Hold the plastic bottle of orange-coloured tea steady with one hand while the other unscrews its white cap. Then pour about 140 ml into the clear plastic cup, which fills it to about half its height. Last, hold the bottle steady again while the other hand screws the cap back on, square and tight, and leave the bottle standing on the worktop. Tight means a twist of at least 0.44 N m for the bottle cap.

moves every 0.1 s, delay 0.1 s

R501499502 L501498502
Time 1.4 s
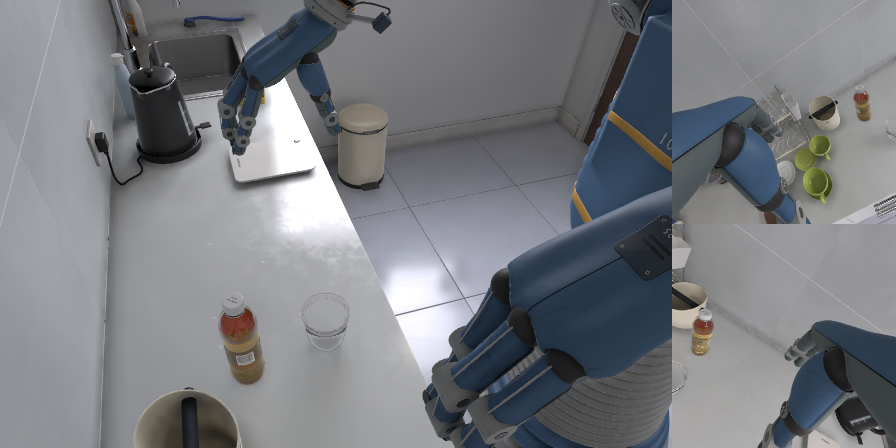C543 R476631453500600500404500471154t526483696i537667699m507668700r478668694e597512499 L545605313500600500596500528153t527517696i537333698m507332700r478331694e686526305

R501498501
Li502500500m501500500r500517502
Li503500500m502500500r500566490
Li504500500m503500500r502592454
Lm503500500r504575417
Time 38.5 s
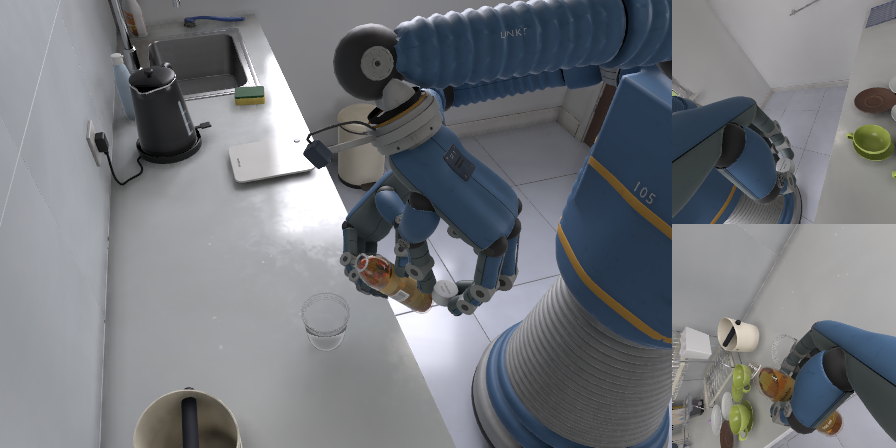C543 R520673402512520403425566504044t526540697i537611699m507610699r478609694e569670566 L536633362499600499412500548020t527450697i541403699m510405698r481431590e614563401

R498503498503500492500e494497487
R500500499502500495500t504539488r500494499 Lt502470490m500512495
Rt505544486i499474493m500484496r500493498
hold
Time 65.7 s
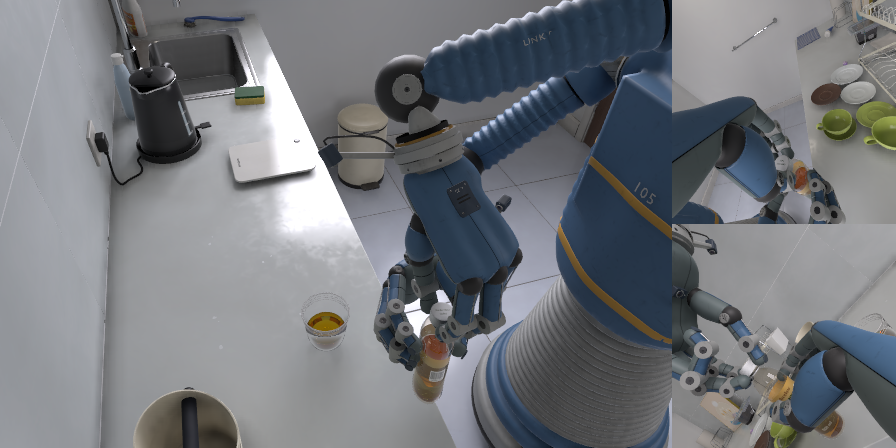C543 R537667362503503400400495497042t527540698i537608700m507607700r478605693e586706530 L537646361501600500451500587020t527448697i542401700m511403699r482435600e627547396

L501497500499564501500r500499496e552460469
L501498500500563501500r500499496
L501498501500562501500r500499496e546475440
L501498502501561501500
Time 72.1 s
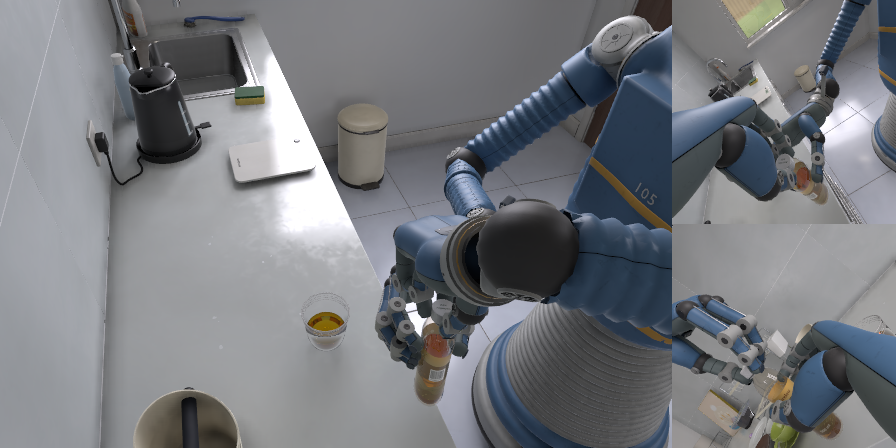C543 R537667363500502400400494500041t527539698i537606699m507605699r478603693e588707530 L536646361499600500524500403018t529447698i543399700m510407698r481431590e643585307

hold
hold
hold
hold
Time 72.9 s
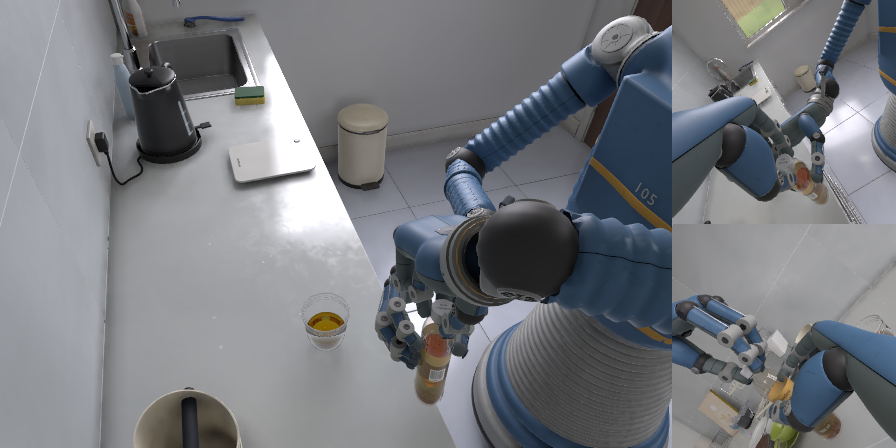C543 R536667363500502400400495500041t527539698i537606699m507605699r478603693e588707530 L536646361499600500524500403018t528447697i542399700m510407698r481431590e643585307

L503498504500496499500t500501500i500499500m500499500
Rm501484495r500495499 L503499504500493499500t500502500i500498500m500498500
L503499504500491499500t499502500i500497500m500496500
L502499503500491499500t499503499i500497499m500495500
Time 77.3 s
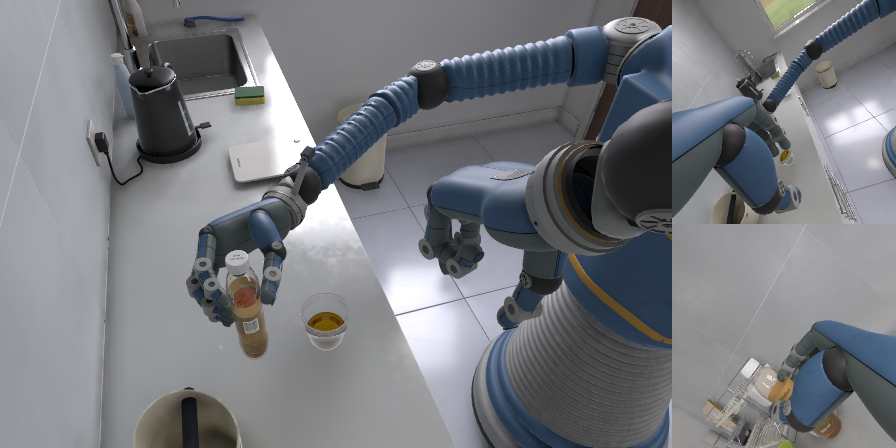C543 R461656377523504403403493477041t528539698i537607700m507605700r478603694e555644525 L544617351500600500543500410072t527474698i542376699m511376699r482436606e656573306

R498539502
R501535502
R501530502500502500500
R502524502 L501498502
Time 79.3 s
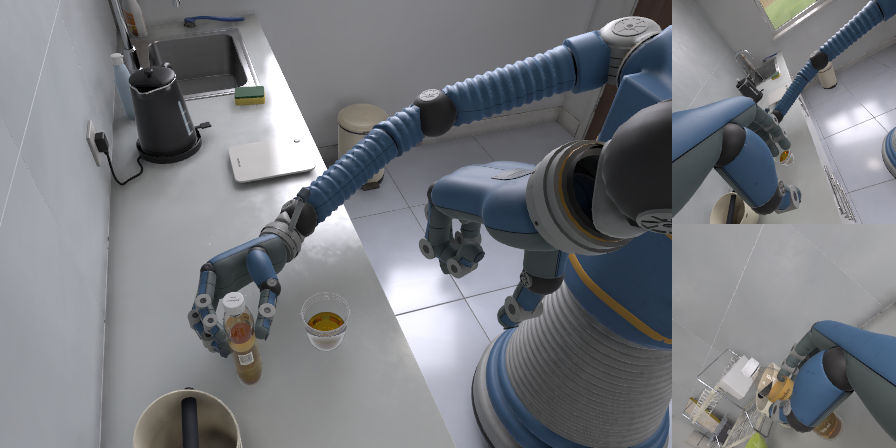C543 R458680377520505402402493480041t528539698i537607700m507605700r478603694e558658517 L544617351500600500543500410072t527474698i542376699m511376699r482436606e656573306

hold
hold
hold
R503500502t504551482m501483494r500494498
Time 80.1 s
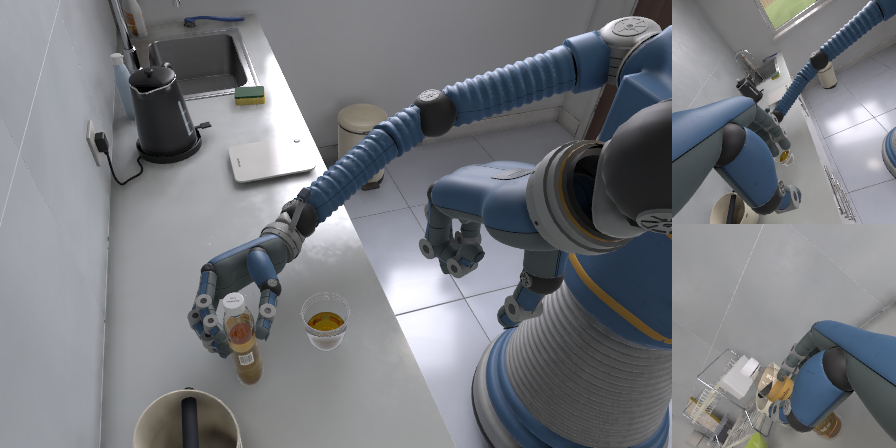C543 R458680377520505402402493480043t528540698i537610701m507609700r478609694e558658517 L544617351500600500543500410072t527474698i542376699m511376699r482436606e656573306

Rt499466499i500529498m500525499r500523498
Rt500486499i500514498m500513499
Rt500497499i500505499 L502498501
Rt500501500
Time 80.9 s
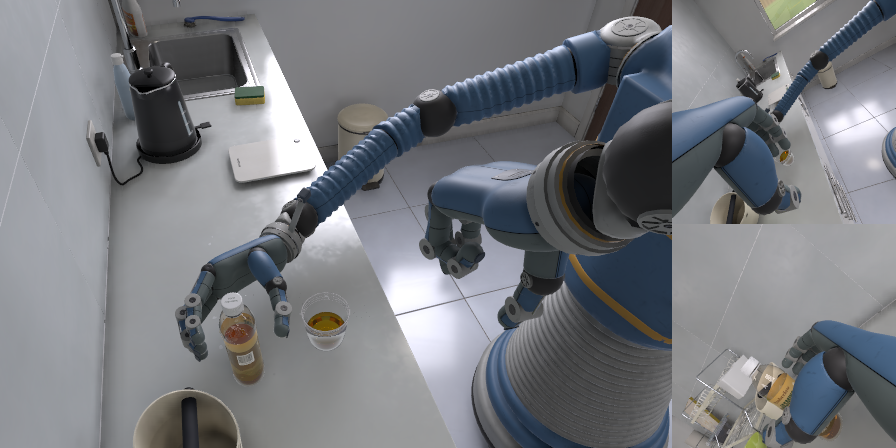C543 R458680377520505402402494480112t526506698i537644699m507644699r478645694e558658517 L544617351500600500543500410072t527474698i542376699m511376699r482436606e656573306

hold
hold
hold
hold
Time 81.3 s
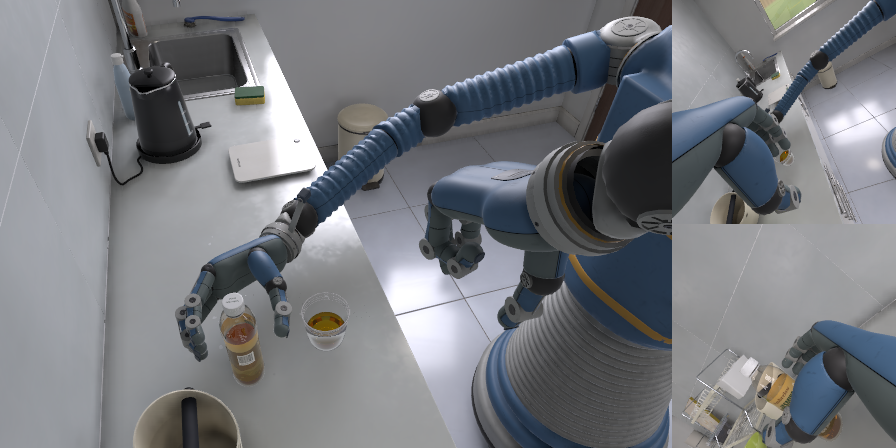C543 R458680377520505402402494480112t526506698i537644699m507644699r478645694e558658517 L544617351500600500543500410072t527474698i542376699m511376699r482436606e656573306

R502498502
hold
hold
hold
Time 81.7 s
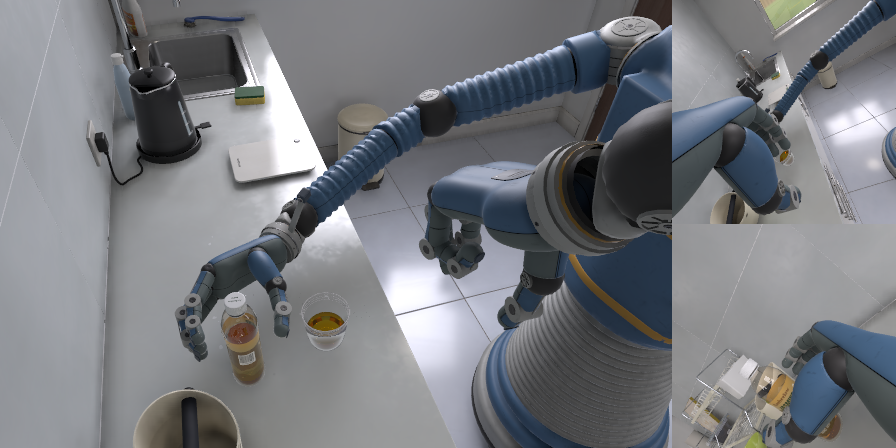C543 R458680377520505402402494480112t526506698i537644699m507644699r478645694e558658517 L544617351500600500543500410072t527474698i542376699m511376699r482436606e656573306

R502498506
R500497512
R498497521
R497497528
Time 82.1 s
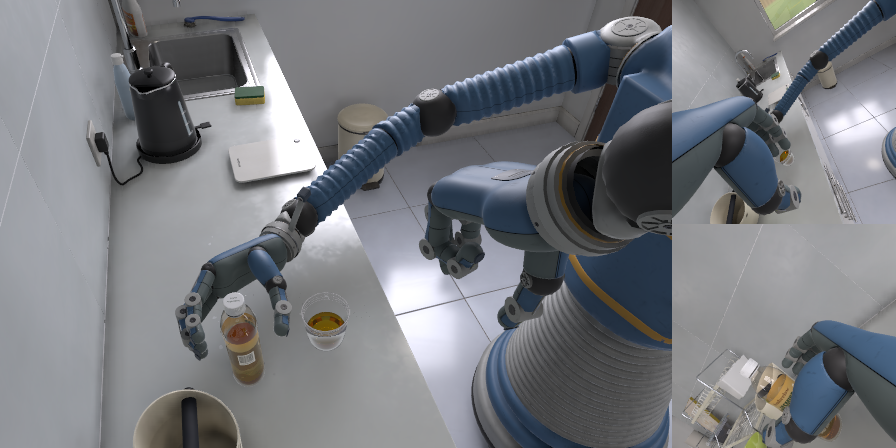C543 R458680378520505402402494480112t526506698i537644699m507644699r478645694e558658518 L544617351500600500543500410072t527474698i542376699m511376699r482436606e656573306

R495495536
R494492542
R493486545
R494480543
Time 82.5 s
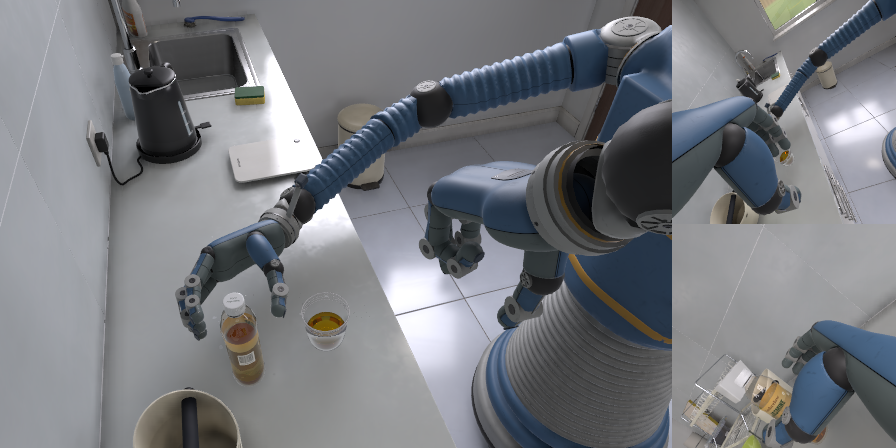C543 R455679389519505402402494481112t526506698i537644699m507644699r478645694e557657527 L544617351500600500543500410072t527474698i542376699m511376699r482436606e656573306

R495477537
R497478530
R498481523
R499485517
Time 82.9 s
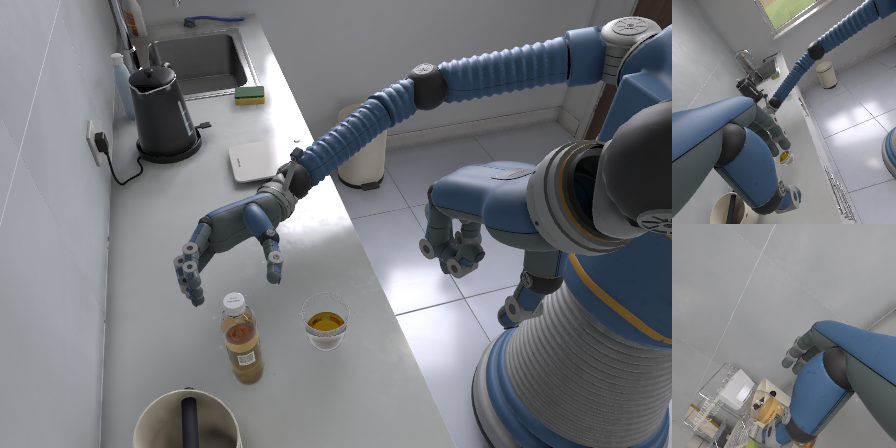C543 R453672402519505402402494481112t526506698i537644699m507644699r478645694e556652539 L544617351500600500543500410072t527474698i542376699m511376699r482436606e656573305

R499491511
hold
R501497502
hold
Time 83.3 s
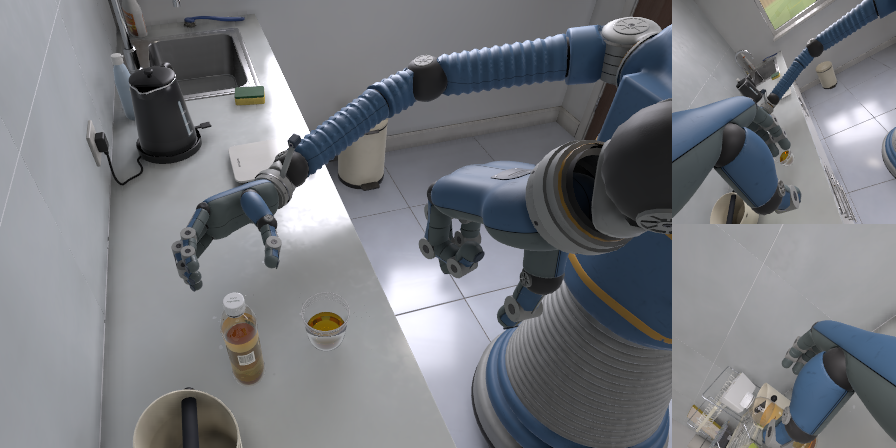C543 R452669407519505402402494480112t526506698i537644699m507644699r478645694e556649542 L544617351500600500543500410072t527474698i542376699m511376699r482436606e656573306

hold
hold
hold
R502498502
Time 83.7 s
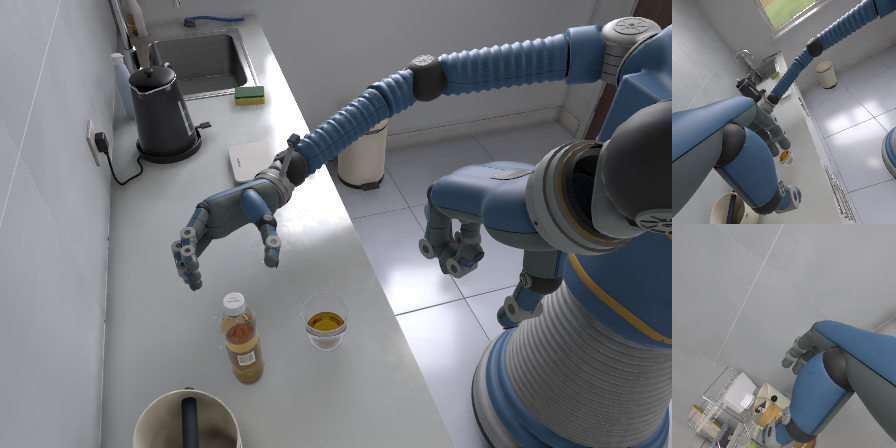C543 R452668407520505402402494480112t526506698i537644699m507644699r478645694e556649542 L544617351500600500543500410072t527474698i542376699m511376699r482436606e656573306

R503498502
hold
hold
hold
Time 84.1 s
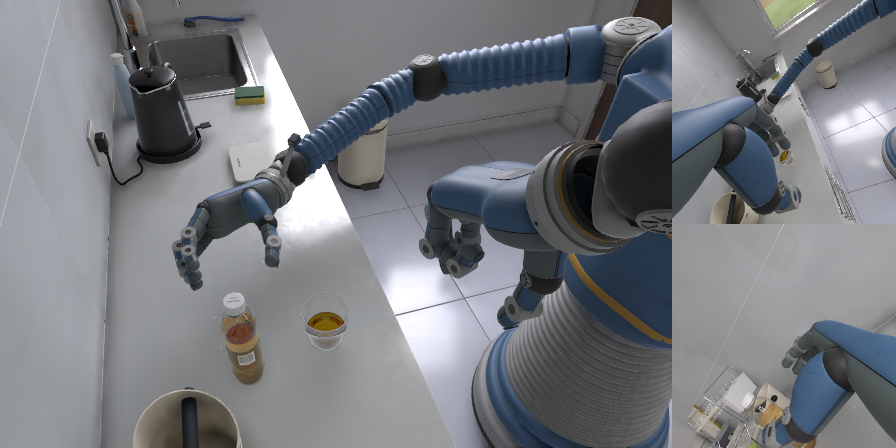C543 R452668407520505402402494480112t526506698i537644699m507644699r478645694e556649543 L544617351500600500543500410072t527474698i542376699m511376699r482436606e656573305

hold
hold
hold
hold
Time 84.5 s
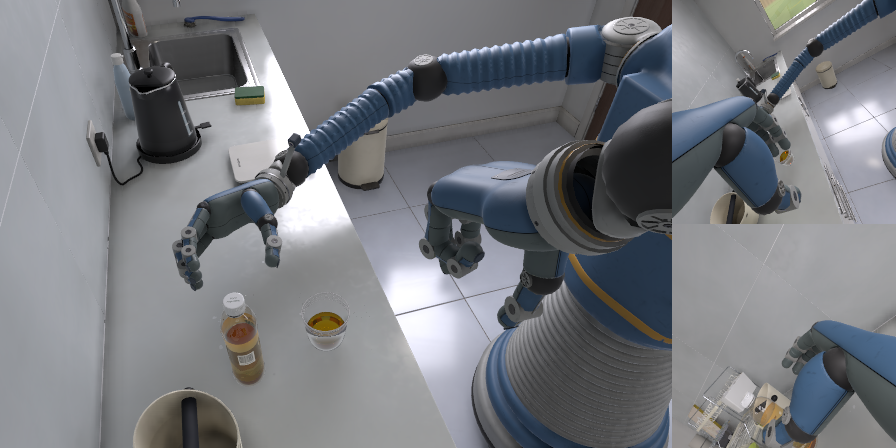C543 R452668407520505402402494480112t526506698i537644699m507644699r478645694e556649543 L544617351500600500543500410072t527474698i542376699m511376699r482436606e656573305

hold
hold
hold
hold
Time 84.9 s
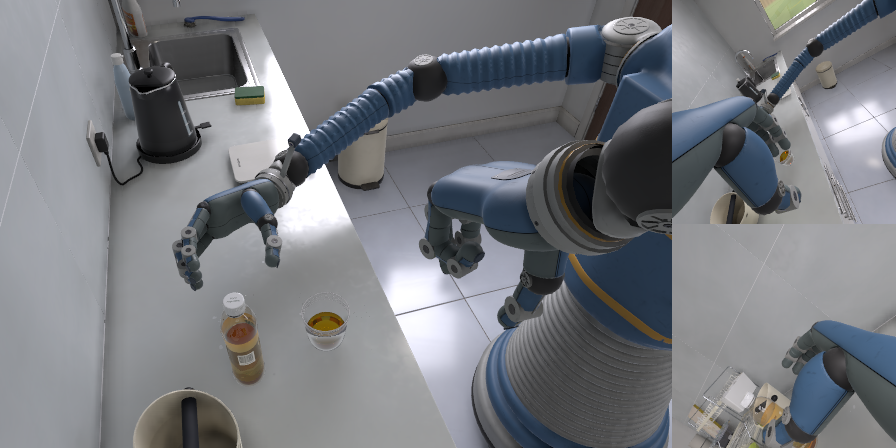C543 R452668407520505402402494480112t526506698i537644699m507644699r478645694e556649543 L544617351500600500543500410072t527474698i542376699m511376699r482436606e656573305

hold
hold
hold
hold
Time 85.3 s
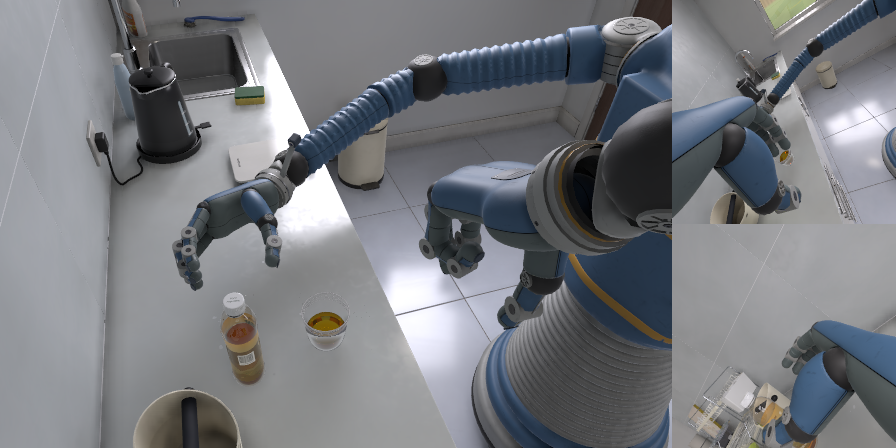C543 R452668407520505402402494480112t526506698i537644699m507644699r478645694e556649543 L544617351500600500543500410072t527474698i542376699m511376699r482436606e656573305

hold
hold
hold
hold
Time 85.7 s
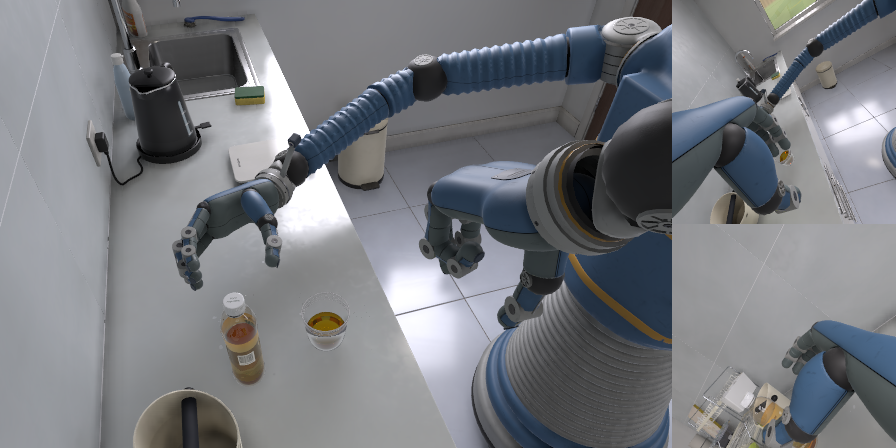C543 R452668407520505402402494480112t526506698i537644699m507644699r478645694e556649543 L544617351500600500543500410072t527474698i542376699m511376699r482436606e656573305

done
